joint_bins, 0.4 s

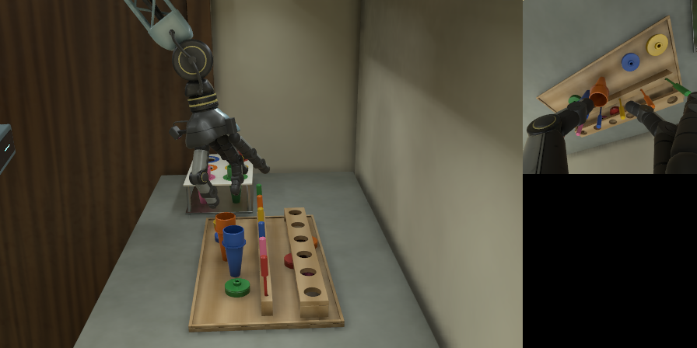R joints 5 27 -8 118 -6 25 -53, 658 -162 154, 16 -15 -98, 70 72 0, 54, tips 0 -40 176, 30 125 157, 0 37 177, -30 123 158. Torso joints 567. Camera 508 -1234 570, 20 92 -33, 98 -22 -2

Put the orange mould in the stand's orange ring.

129 132 121 127 131 127 140 92 128 128 128 128 128 128 128 128 128 128 128 128 128
